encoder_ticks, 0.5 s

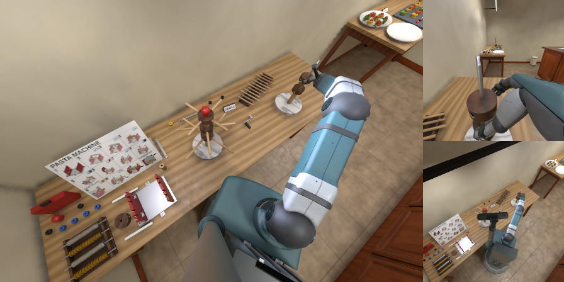R joints 3 63 60 3 55, 882 -5 1104, 47 47 -75, 72 -69 1, 85, tips 15 -3 124, 24 97 126, 6 97 126. Torso joints 807. Base. Camera -6 200 1737, 38 19 -90, 45 -89 0
2081,2766,2732,2080,2677,85,15,-3,124,24,97,126,6,97,126,807,0,0,2048

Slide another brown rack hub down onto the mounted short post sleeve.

2078,2755,2753,2070,2678,84,15,-3,125,24,97,126,6,97,126,807,0,0,2048
